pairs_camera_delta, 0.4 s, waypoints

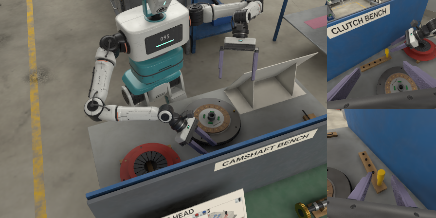R 205 176 1231, 76 61 24, -40 71 -58, 57. L 319 -141 1237, -8 100 3, -99 -8 14, 128. Base. Camera 1203, -5 -65 -75

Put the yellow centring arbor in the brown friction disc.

R: position x=+52 y=+50 z=+27 rotation rx=-0.2 ry=+0.1 rz=+0.0 | L: position x=+0 y=+0 z=+0 | base forward=+0 left=+0 turn_left=+0.0
